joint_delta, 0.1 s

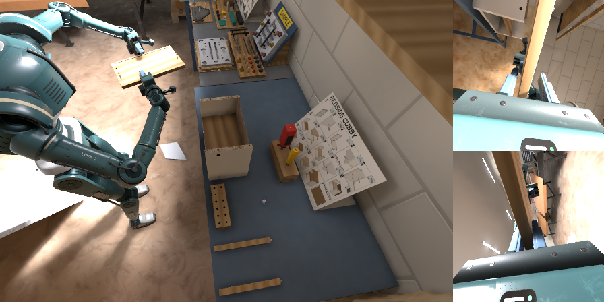R joints 49 29 -66 98 135 -38 11, 403 96 1103, -13 99 -3, 0 -3 -100, 16. L joints 57 74 -81 95 1 62 155, 431 224 1105, 13 -99 2, -1 2 100, 42. Torso joints 494. Base. Camera 429 -762 1712, 22 49 -85, 92 -40 1

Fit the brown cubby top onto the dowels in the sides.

R492498507500504498488484 L499502500499500503499500 B500500500
